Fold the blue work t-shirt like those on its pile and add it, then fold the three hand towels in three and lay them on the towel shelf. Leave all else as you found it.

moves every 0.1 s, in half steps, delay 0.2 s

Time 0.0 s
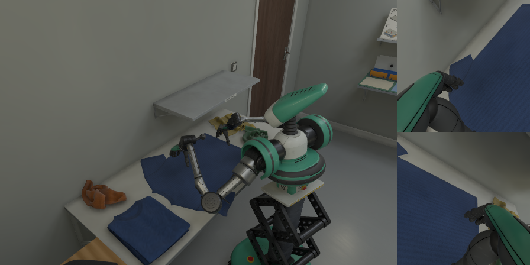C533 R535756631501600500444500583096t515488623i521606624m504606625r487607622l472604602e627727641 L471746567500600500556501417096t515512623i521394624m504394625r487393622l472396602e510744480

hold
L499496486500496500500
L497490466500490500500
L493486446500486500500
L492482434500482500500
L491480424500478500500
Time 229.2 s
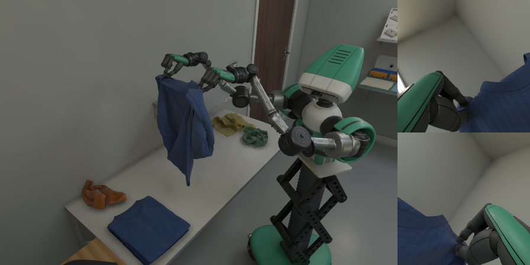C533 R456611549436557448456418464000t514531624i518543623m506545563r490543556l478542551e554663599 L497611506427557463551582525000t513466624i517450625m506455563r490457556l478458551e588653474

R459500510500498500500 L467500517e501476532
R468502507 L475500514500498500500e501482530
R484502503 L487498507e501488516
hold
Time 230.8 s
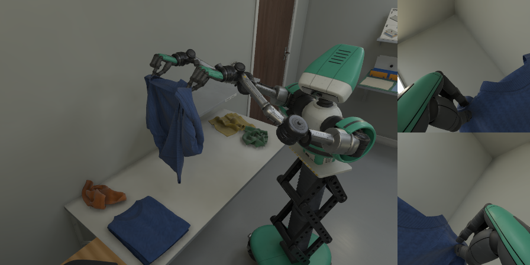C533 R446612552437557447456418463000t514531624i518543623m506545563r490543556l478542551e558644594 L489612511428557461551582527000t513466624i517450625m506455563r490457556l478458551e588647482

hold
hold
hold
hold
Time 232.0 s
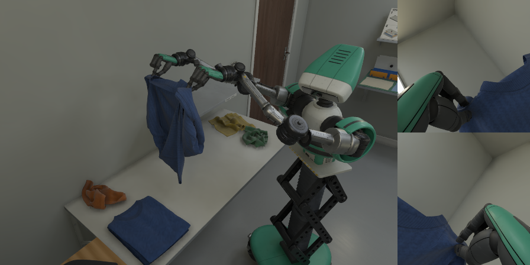C533 R446612552437557447456418463000t514531624i518543623m506545563r490543556l478542551e558644594 L489612511428557461551582527000t513466624i517450625m506455563r490457556l478458551e588647482

hold
hold
hold
hold
hold
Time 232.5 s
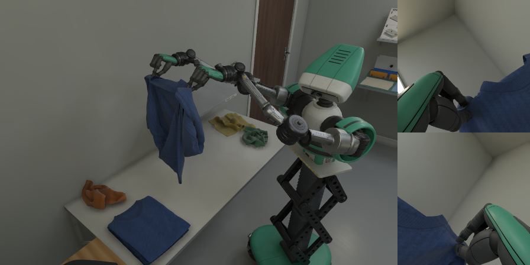C533 R446612552437557447456418463000t514531624i518543623m506545563r490543556l478542551e558644594 L489612511428557461551582527000t513466624i517450625m506455563r490457556l478458551e588647482

R498512496 L502510498e501500490
R497524490500498500500 L501524494500498500500e502500482
R495536486 L501536490e500506478
R497538486500498500500 L501540490500498500500
R499544488500498500500 L503544492500496500500
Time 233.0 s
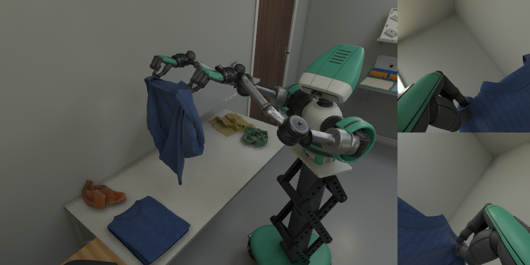C533 R446614551438557447456418463000t514531624i518543623m506545563r490543556l478542551e557647594 L489614510428557461550582527000t513466624i517450625m506455563r490457556l478458551e588647480

R501546492500496500500 L505546493
R506548495 L510548497502498500500
R510548499 L512548499500498500500
R518548504 L521548506
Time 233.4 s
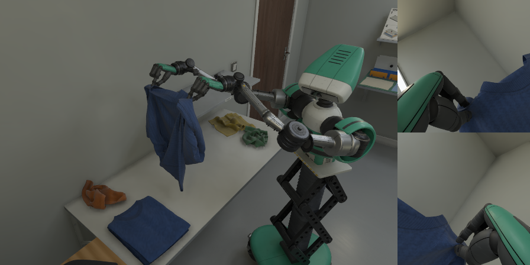C533 R445624548439558446457418462000t514531624i518543623m506545563r490543556l478542551e555658595 L489624508429557459550582528000t513466624i517450625m506455563r490457556l478458551e588652476

R525548514 L527548514
R534548523 L537548527e501520486
R541548531 L545548534e499514492
R547546536 L550546542
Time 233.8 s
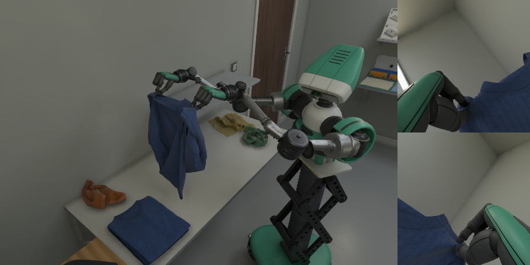C533 R448634549439558445457418462000t514531624i518543623m506545563r490543556l478542551e554674599 L493634509429557459549582528000t513466624i517450625m506455563r490457556l478458551e587658472

R548550540 L552548546
R546546542 L550546546
R546548542 L548550542
R544550538 L546550540
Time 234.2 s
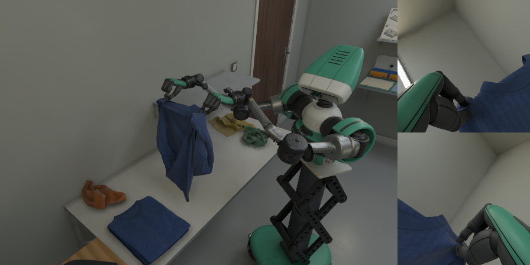C533 R459646557439557445457418462000t514531624i518543623m506545563r490543556l478542551e559694610 L504645519429557459549582528000t513466624i517450625m506455563r490457556l478458551e587663471

R539550537 L542550538
R535550537 L539550537
R535548537 L537550535
R535546535 L537546535
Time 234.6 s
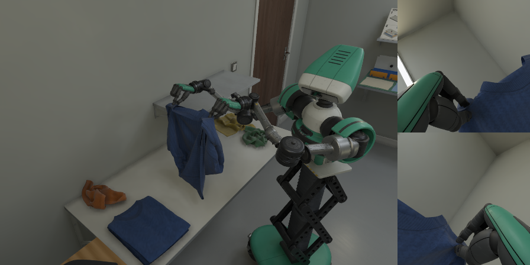C533 R466655563439557445457418462000t514531624i518543623m506545563r490543556l478542551e565703617 L512655526429557459549582528000t513466624i517450625m506455563r490457556l478458551e586667474

R535544535 L535544535
R533544535 L533542533e498532524
R531542533 L533542533e503570534
R529538532 L531538529e510592539
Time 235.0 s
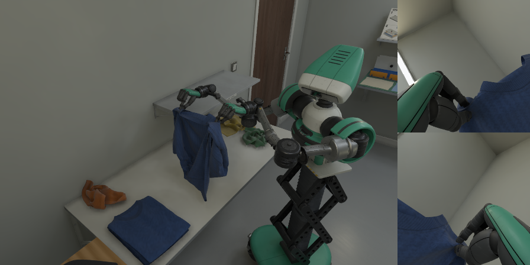C533 R474665571439557445457418462000t514531624i518543623m506545563r490543556l478542551e573712623 L519665533429557459549582528000t513466624i517450625m506455563r490457556l478458551e585672478

R527536528 L527538528e513588539
R524532526 L524532524e515566533
R520528524 L522528522e514552527
R518522520 L520524520e512538525
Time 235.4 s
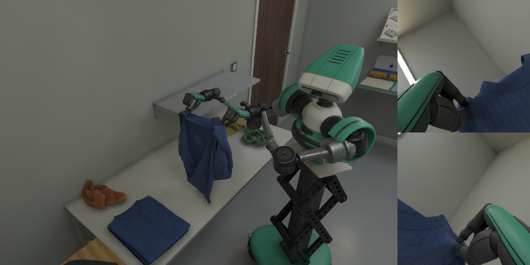C533 R481674578439557445457418462000t514531624i518543623m506545563r490543556l478542551e584719629 L526674540429557459550582529000t513466624i517450625m506455563r490457556l478458551e587691487

R516520517 L516520519e510530521
R511510511500500502500 L509510509
hold
R500500500
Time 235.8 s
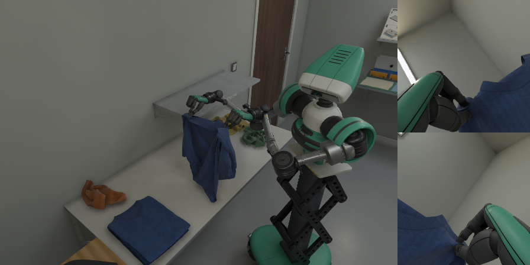C533 R484679582439557445457418462000t514531624i518543623m506545563r490543556l478542551e588722630 L529679544429557459550582529000t513466624i517450625m506455563r490457556l478458551e589697490

L500500498
L500500500
hold
hold
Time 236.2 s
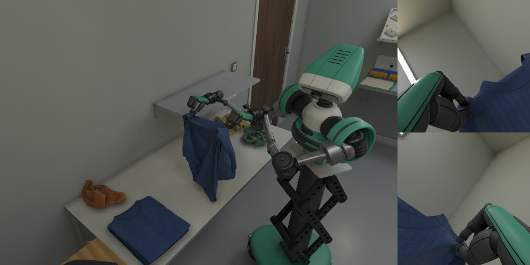C533 R484679582439557445458418462000t514531624i518543623m506545563r490543556l478542551e589722630 L530679544429557459549582529000t513466624i517450625m506455563r490457556l478458551e590697491

hold
R500498498
L500498498
R500498496 L500498496 B499499500
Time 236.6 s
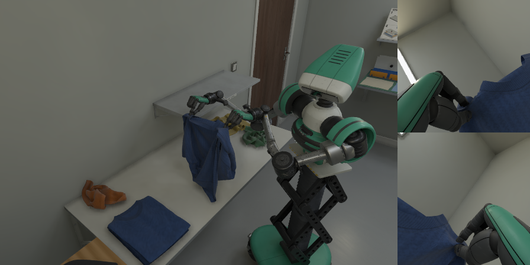C533 R484679582439557445458418462000t514531624i518543623m506545563r490543556l478542551e588722630 L530679544429557459550582529000t513466624i517450625m506455563r490457556l478458551e590697491

R497500494 L499500494 B498498500
R497500494 L497500494 B497497500
R497498494 L497498494 B497497499
R497498490 L497498490 B497496499
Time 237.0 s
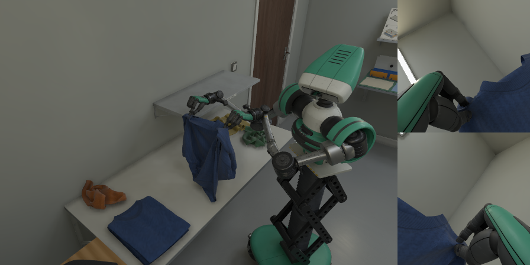C533 R484679582439557445458418462000t514531624i518543623m506545563r490543556l478542551e588722630 L530679544429557459550582529000t513466624i517450625m506455563r490457556l478458551e590698490

R495500486 L497498486 B496496499
R493500485500498500500 L495500484 B495495500
R493498485 L495498484 B494494500
R494498482 L495498484 B494493499
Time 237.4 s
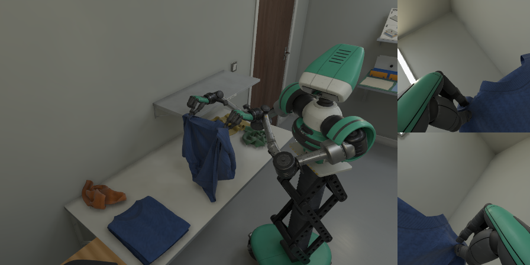C533 R484679582439557445458418462000t514531624i518543623m506545563r490543556l478542551e588722631 L530679544429557459550582528000t513466624i517450625m506455563r490457556l478458551e591698491

R492498483 L493498485500498500500 B494493499
R490500483 L490500481 B493493499
R488500479 L490500477 B492492499
R490498475 L492498475 B492491499
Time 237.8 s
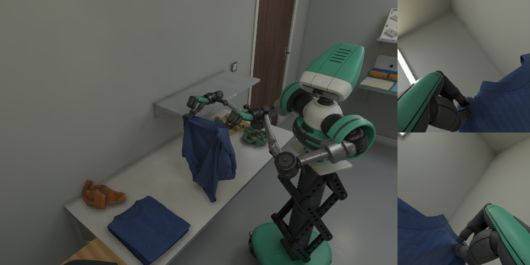C533 R484679582439557445458418462000t514531624i518543623m506545563r490543556l478542551e588721633 L530679544429557459550582529000t513466624i517450625m506455563r490457556l478458551e593698491

R492498475 L492498477 B492491499
R490500475 L490498477 B491491499
R488498473 L488500473 B490490498
R487498471500498500500 L490498473 B490489498
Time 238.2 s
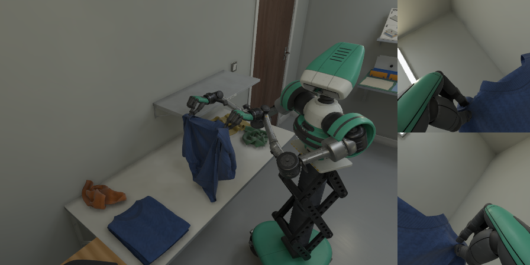C533 R484679582439557445458418462000t514531624i518543623m506545563r490543556l478542551e588721635 L530679544429557459550582529000t513466624i517450625m506455563r490457556l478458551e595699492

R487498471 L488498473500498500500 B490489498
R485500471 L488500473 B490489499
R485498469 L487500469e504496474 B489489499
R485500467 L487498467 B489488499
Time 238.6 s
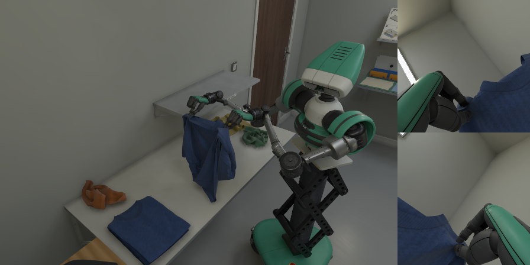C533 R484679582440557445458418461000t514531624i518543623m506545563r490543556l478542551e589720637 L530679544429557459550582529000t513466624i517450625m506455563r490457556l478458551e599699493

R487498465 L487498467 B489488498
R485500467 L487498467 B488487498
R483498467 L485500467 B488487498
R485500465500498500500 L485500467500498500500 B488487498
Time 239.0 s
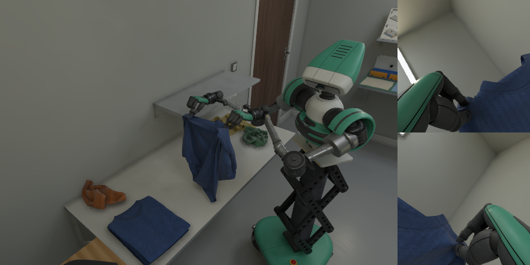C533 R484679582439557445458418462000t514531624i518543623m506545563r490543556l478542551e589718640 L530679544429557459550582529000t513466624i517450625m506455563r490457556l478458551e604699494

R485498465 L485498467 B488487498
R483500463 L485498463 B487487498
R485498463 L487498465 B488487499
R485498465 L487498465 B488487499
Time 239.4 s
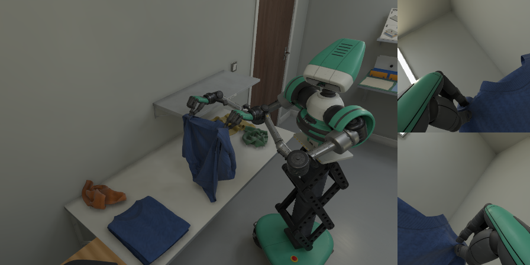C533 R484680582440557445458418461000t514531624i518543623m506545563r490543556l478542551e589717642 L530679544430558458550582529000t513466624i517450625m506455563r490457556l478458551e607699496

R485498463 L485498465500498502500e508494475 B488487498
R483500465 L483500465 B487487498
R485500465500498500500 L485498467 B487487498
R485500465 L487500465 B488487499
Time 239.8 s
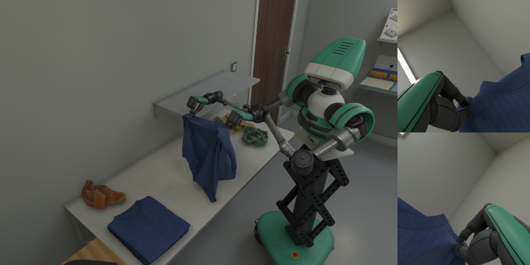C533 R484679582439557445457418461000t514531624i518543623m506545563r490543556l478542551e590715643 L530679544429557458549582529000t513466624i517450625m506455563r490457556l478458551e612699498

R485498465 L487498467 B488487498
R483498465 L485500465 B488487498
R483500465 L485500467 B488487498
R487498467 L487498467500498500500 B489487499
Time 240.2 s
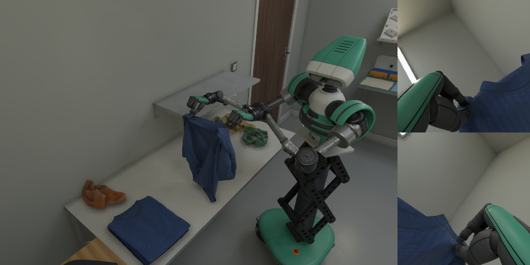C533 R485679582440557445458418461000t514531624i518543623m506545563r490543556l478542551e591712645 L530679544429557458549582529000t513466624i517450625m506455563r490457556l478458551e617699500

R487498467 L487498469 B489488499
R485498467500498500500 L487498469 B489488498
R485498469 L487500469 B489489498
R487498469 L487498469e506492481 B489489498
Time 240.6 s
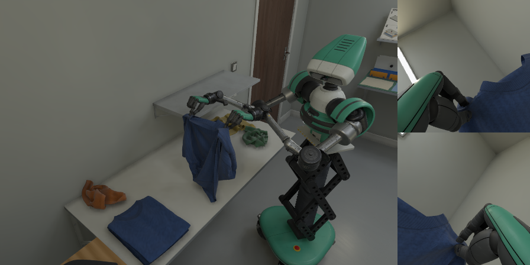C533 R484679582440557445457418461000t514531624i518543623m506545563r490543556l478542551e592709647 L530679544430557458549582529000t513466624i517450625m506455563r490457556l478458551e622699504

R487500471 L489498471e507490483 B490490499
R489500471 L490498473 B490490499
R490496475 L490498475500498500500 B491490499
R488500475 L490500475 B491490499
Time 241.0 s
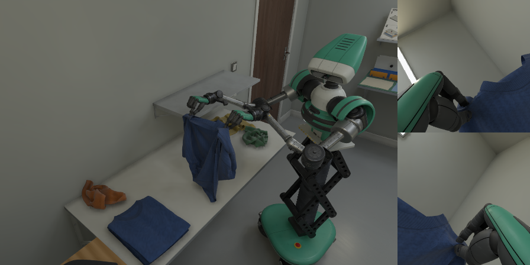C533 R485679582440558445457418461000t514531624i518543623m506545563r490543556l478542551e594704648 L530679544429557459549582529000t513466624i517450625m506455563r490457556l478458551e628697506

R488498477500498502500 L490498479 B492491499
R490500479 L490500479 B492492499
R492498479 L492500479 B493492498
R492500477 L492498479 B493492499
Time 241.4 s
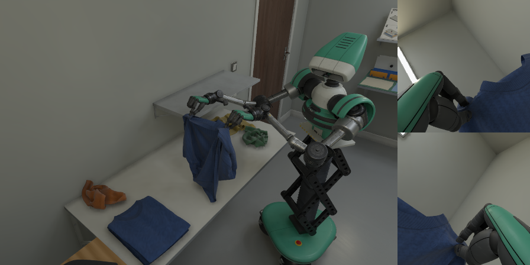C533 R485679582440557445458418461000t514531624i518543623m506545563r490543556l478542551e595702649 L530679545430557458549582529000t513466624i517450625m506455563r490457556l478458551e630697509

R492500481 L494498482 B494493499
R493500485 L495498486 B494494499
R495498486 L495498486 B495495499
R495498486 L495500486 B495495500
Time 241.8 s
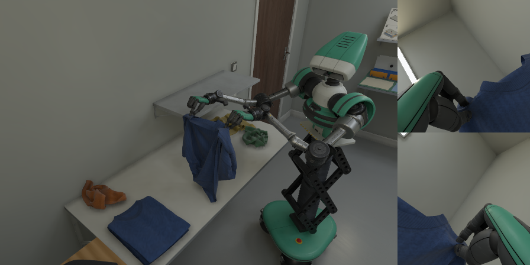C533 R485679582440557445458418461000t514531624i518543623m506545563r490543556l478542551e596699650 L530679544430557458549582529000t513466624i517450625m506455563r490457556l478458551e633697511

R497498488 L497500488 B496496500
R497500490 L497500490 B497497499
R497498492 L497498492 B497497499
R495498494500498500500 L497498494
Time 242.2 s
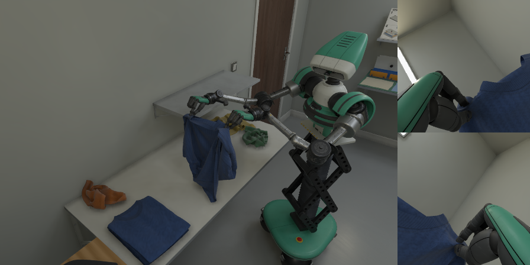C533 R485679582439557445458418461000t514531624i518543623m506545563r490543556l478542551e597696650 L531680545429557458549582529000t513466624i517450625m506455563r490457556l478458551e635697513

R498498496 L498498496 B498498500
L500498498
hold
hold
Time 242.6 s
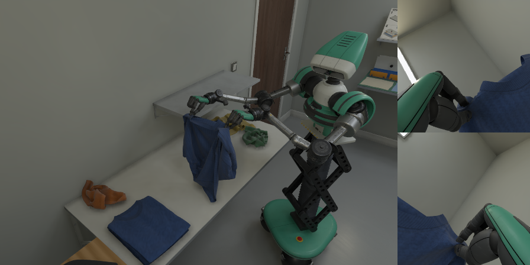C533 R485679582440557444458418461000t514531624i518543623m506545563r490543556l478542551e597695650 L531679545429557459549582529000t513466624i517450625m506455563r490457556l478458551e636697513

hold
hold
hold
hold
